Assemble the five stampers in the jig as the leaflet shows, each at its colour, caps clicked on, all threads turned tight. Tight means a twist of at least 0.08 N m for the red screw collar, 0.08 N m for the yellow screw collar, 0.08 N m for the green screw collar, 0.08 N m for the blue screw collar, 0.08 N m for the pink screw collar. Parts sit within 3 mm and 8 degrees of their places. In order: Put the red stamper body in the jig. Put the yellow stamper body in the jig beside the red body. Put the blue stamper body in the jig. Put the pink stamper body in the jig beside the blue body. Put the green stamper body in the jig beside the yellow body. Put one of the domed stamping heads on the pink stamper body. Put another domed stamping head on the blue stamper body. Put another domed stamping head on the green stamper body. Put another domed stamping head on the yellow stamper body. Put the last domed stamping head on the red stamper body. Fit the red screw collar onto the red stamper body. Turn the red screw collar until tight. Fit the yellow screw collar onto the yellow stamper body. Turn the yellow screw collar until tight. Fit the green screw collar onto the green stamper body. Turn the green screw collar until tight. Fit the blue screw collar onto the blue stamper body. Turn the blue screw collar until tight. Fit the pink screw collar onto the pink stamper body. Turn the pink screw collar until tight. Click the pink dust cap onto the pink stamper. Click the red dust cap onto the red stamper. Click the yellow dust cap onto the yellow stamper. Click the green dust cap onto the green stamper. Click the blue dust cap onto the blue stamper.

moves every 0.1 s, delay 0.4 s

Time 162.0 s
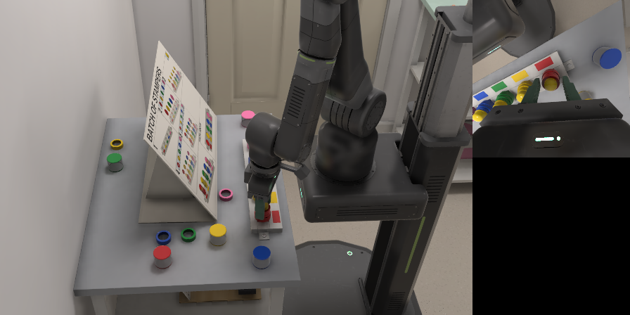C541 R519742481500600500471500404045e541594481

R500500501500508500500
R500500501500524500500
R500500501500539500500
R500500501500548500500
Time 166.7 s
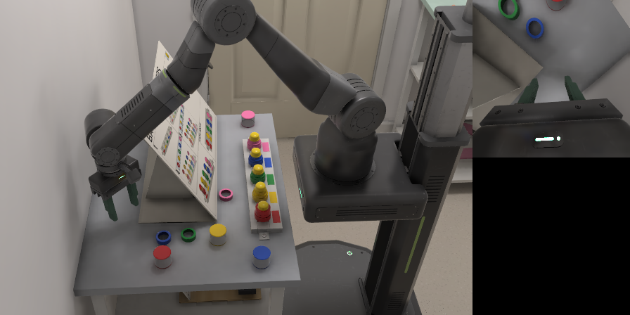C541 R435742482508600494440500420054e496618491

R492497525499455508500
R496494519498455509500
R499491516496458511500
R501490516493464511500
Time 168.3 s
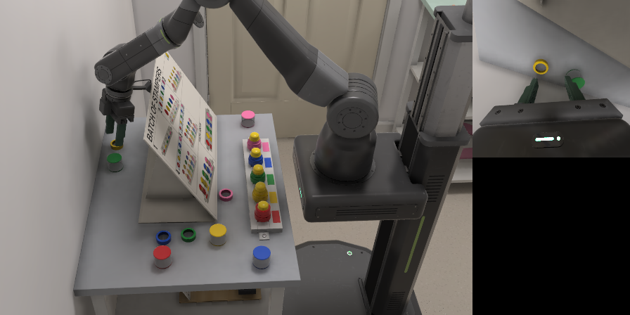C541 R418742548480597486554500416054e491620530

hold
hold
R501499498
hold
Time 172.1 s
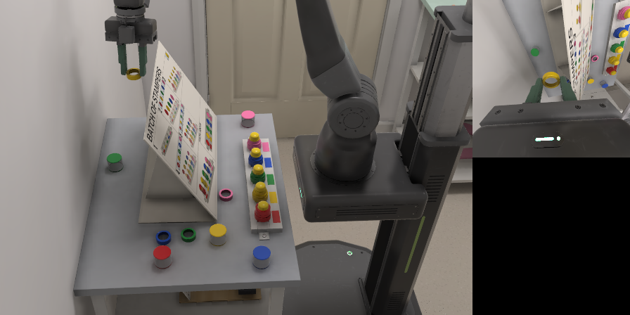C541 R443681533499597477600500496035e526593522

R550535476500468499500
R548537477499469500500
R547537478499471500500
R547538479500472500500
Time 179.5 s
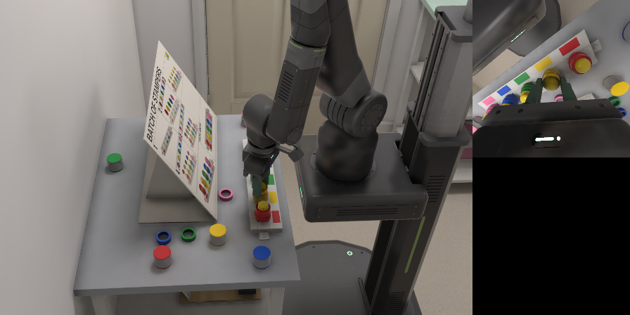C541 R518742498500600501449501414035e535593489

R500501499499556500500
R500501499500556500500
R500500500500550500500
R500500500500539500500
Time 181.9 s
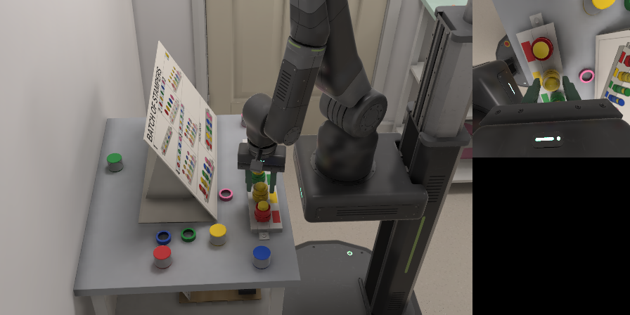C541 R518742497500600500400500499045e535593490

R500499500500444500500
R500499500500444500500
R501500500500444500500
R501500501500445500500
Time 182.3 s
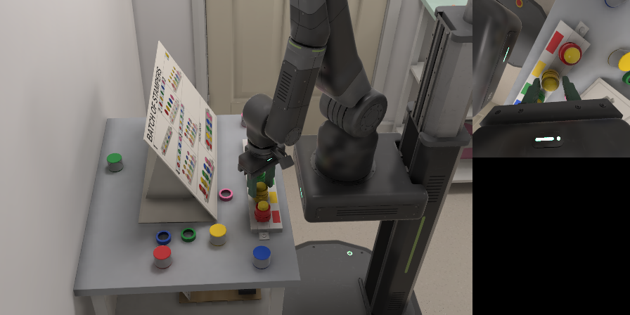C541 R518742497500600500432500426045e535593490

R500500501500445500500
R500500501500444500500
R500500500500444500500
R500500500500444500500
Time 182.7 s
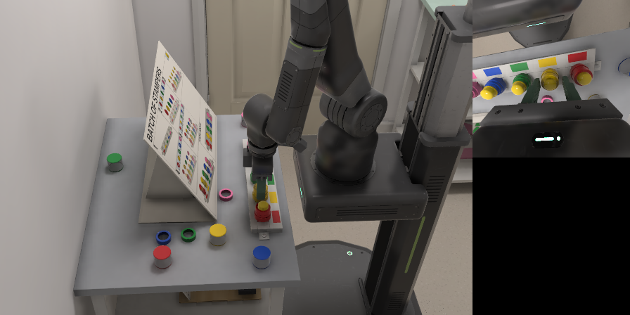C541 R518742497500600500508500400045e535593490

R500500500500444500500
R500500501500445500500
R501499501500445500500
R501499500500444500500
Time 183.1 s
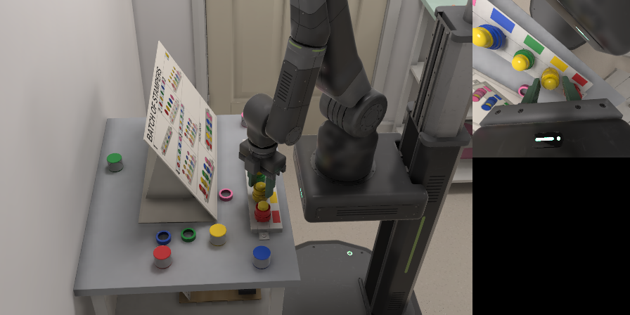C541 R518742497500600500578500438045e535593490

R500500500500444500500
R500500500500444500500
R500500501500444500500
R500500501500444500500
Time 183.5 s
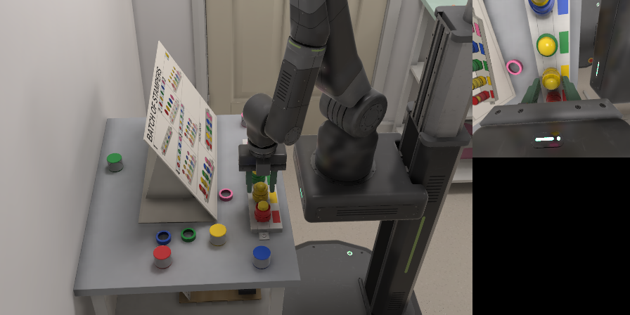C541 R518742497500600500599500515045e535593490

R500500501500445500500
R500499500500445500500
R501499500500446500500
R501500500500455500500
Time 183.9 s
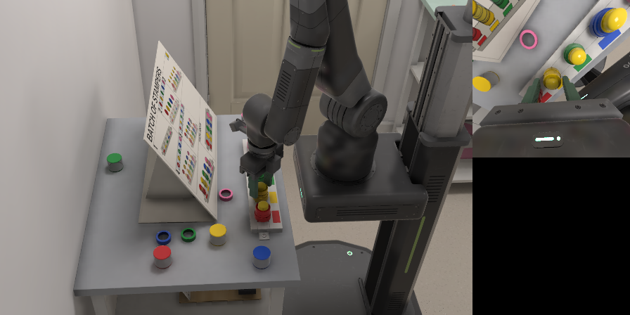C541 R518742497500600500556500583045e535593490

R500500501500468500483
R500500501500483500500
hold
hold
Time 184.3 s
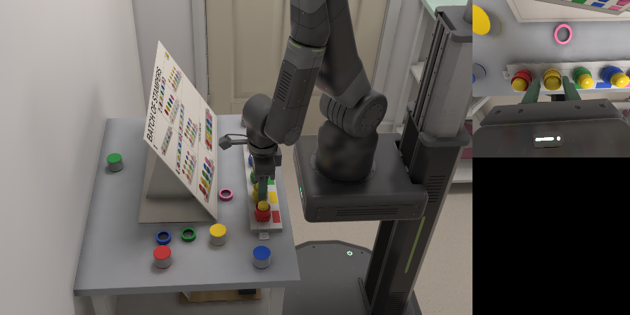C541 R518742497500600500480500598045e535593490

R501500500500503500500
R501500500500516500500
R500500500500531500504
R500500500500544500500
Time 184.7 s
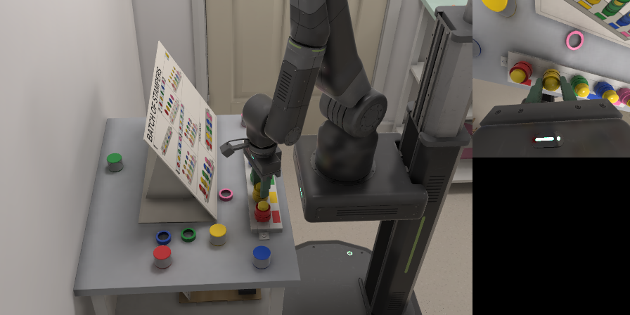C541 R518742497500600500459500591035e535593490

R501500500500552500500
R501501500499555500500
R501501500499556500500
R501500500500556500500
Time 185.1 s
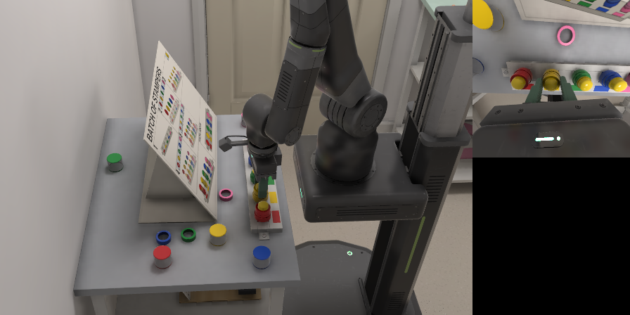C541 R518742497500600500490500599035e535593490

R501500500500556500500
R501501500500556500500
R501501500500556499500
R501501500499556499500
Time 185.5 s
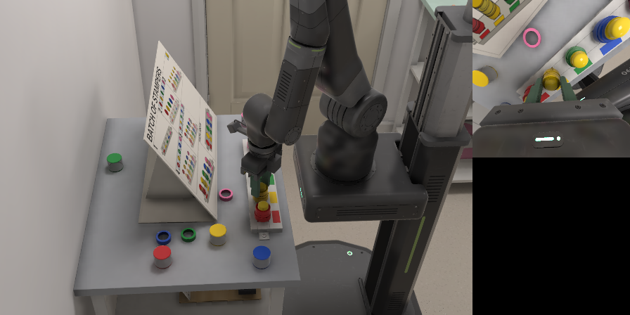C541 R518742497500600500565500576035e535593490

R501501500499556499500
R501501499500556499500
R501501499500556499500
R501501499499556500500
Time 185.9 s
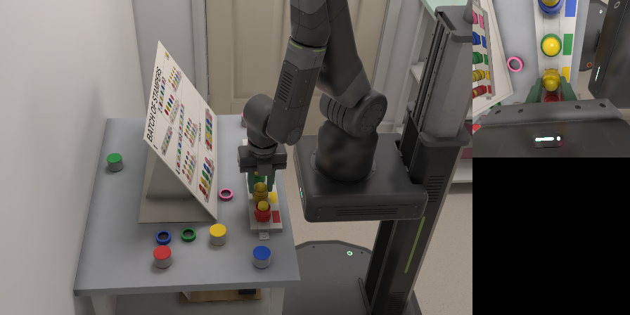C541 R518742497499600500600501504035e535593489

R501500499499556500500
R501500499499555500500
R501500498499555500500
R501500498499556500500
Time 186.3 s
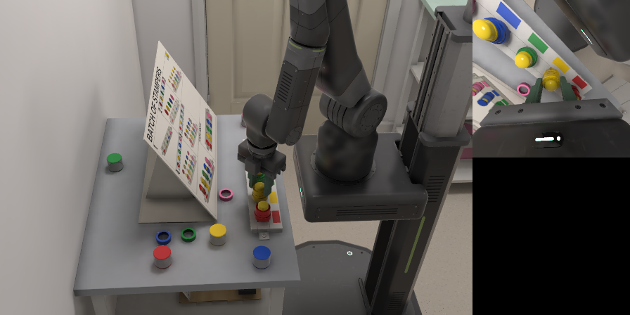C541 R518742498500600501571501430035e535593489

R501500498498556500500
R500500498498556500500
R500500498499556500500
R500500498499556501500
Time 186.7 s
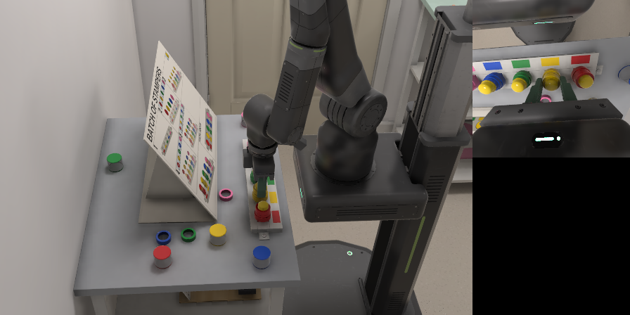C541 R518742498500600501497501400035e535593489

R500500498499556501500
R499500499499556501500
R499500499499556500500
R500500500500556500500
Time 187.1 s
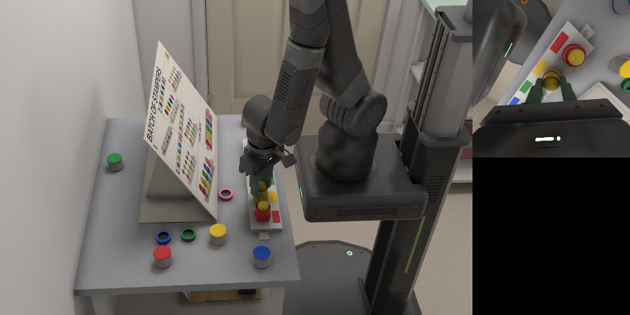C541 R518742498501600501425501434035e535593489

R500500500500554500500
R500500500500544501500
R500500500500532501500
R501500500500517500500
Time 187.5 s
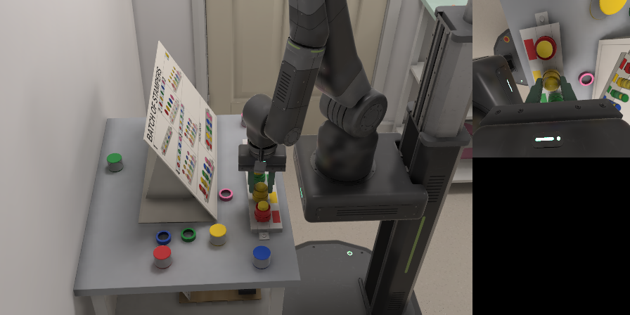C541 R518742497500600500401500511035e535593489

R501500500499506500500
hold
R500500500500500500500
hold
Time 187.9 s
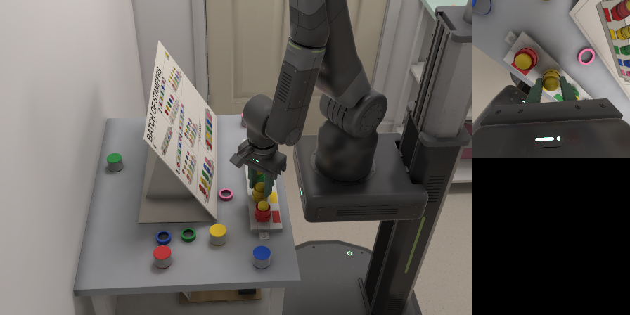C541 R518742497500600500423499564035e535593489

hold
hold
hold
hold
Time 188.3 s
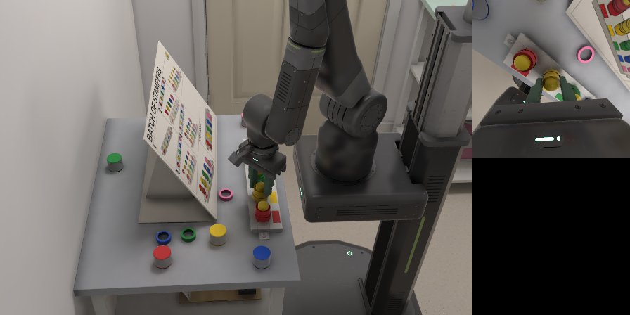C541 R518742497500600500424500565035e535593489

R500501501
hold
hold
R500501501500500500510
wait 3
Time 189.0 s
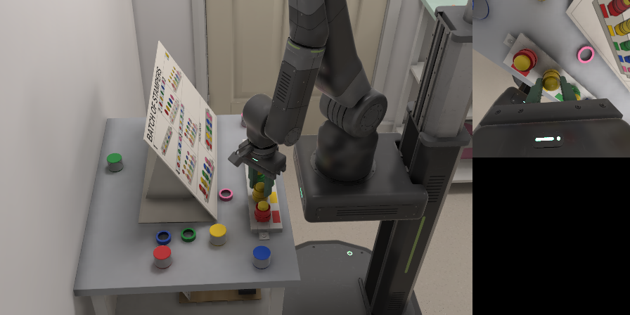C541 R518742497500600500424500565035e534593489

hold
hold
R500499500500491500500
R500499500500475500500
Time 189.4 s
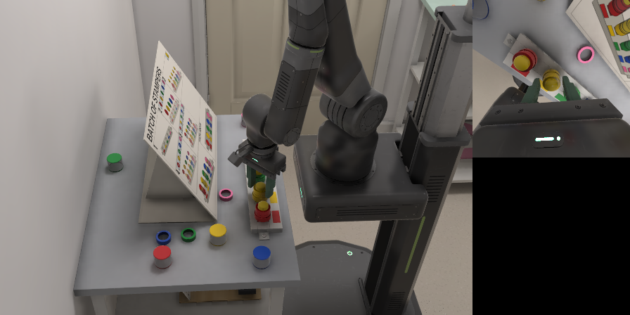C541 R518743498500600500424500565045e534593489

R500499500500460500500
R501500500500450500500
R501500500500444500500
R500500501500442500500
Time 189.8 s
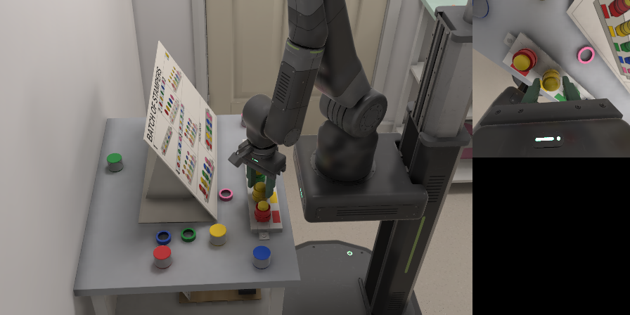C541 R518743498500600500421500561045e534593489

R500500501500442500500
R500500501500442500500
R501499500500448500500
R500499500500460500500
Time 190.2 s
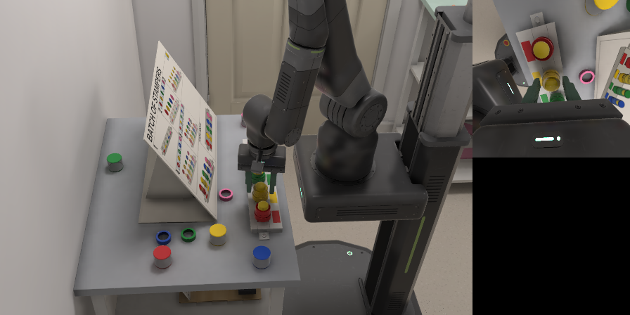C541 R518743497500600500400500497045e534593489

R500500501500475500483
R500500501500489500500
hold
hold
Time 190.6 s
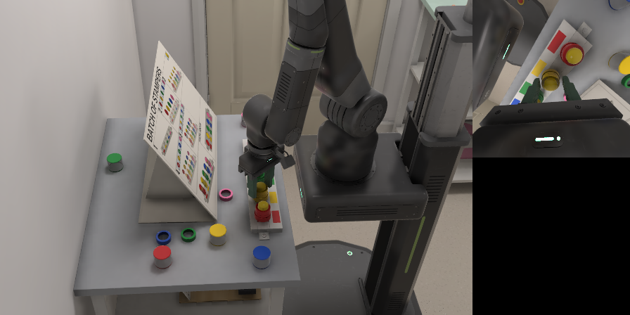C541 R518743497500600500434500424045e534593489

hold
hold
R501500500500508500500
R501500500500523500504
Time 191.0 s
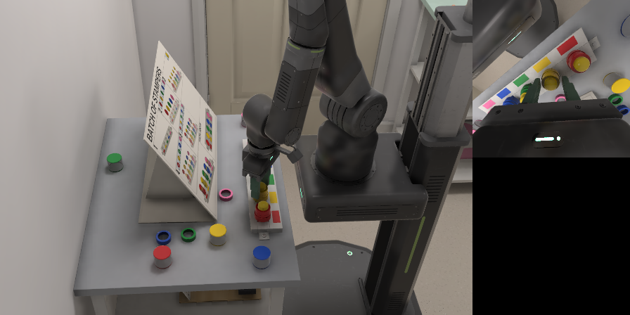C541 R518743498500600500453500412035e534593489

R500501500500538500500
R500501500500549500500
R500500500499548500500
R501501500499538500500
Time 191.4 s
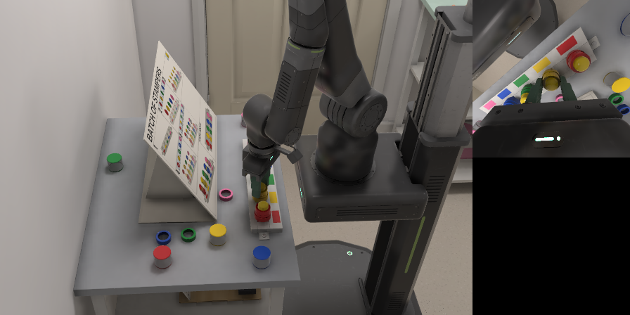C541 R518743498500600500449500414035e534593489

R501501500500533500500
R501500500500536499500
R501500500499535499500
R500501500499529500500
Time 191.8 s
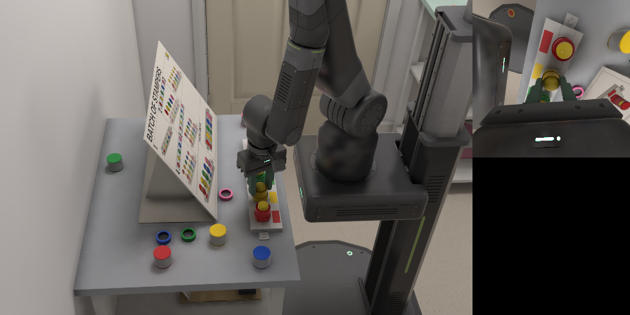C541 R518743498500600500408500460035e534593489

R500501500500521500500
R500500500500513500500
R500500501500507500500
hold
